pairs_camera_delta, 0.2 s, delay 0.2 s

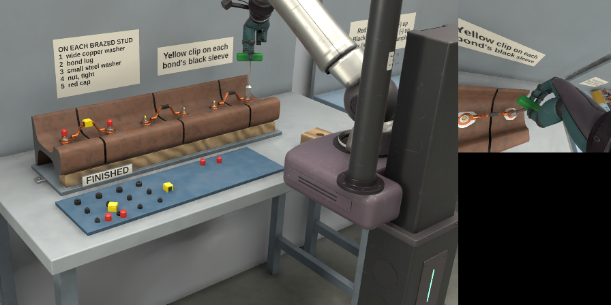R 63 -300 1871, -3 92 40, -11 -40 91, 14, tips 15 33 124, 24 62 125, 5 62 124, -10 43 56, -22 42 51. Base. Camera 1539, 4 -91 -41

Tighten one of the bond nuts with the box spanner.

position x=-2 y=-4 z=-2 rotation rx=+2.6 ry=-51.5 rz=-22.7 grip=-14 thumb thumb_x=+3 thumb_y=+29 thumb_z=-13 index index_x=-2 index_y=-16 index_z=-6 middle middle_x=+0 middle_y=-13 middle_z=-6 ring ring_x=+0 ring_y=+0 ring_z=+0 little little_x=+1 little_y=-1 little_z=+0 | base forward=+0 left=+0 turn_left=+0.0
